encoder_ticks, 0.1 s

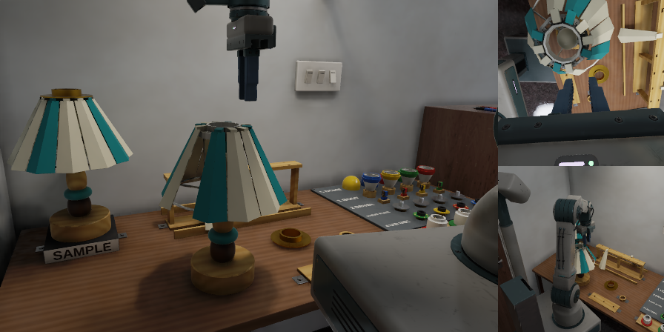R joints -30 11 10 109 -3 60 -56, 398 261 1122, 1 -2 -100, 99 12 0, 22. Torso joints 569. Base. Camera -206 389 1157, 94 -21 -26, -21 -98 2
1712,2168,2158,3293,2013,2736,1409,22,569,0,0,2048

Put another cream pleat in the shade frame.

1715,2212,2097,3237,2022,2748,1477,22,568,0,0,2048
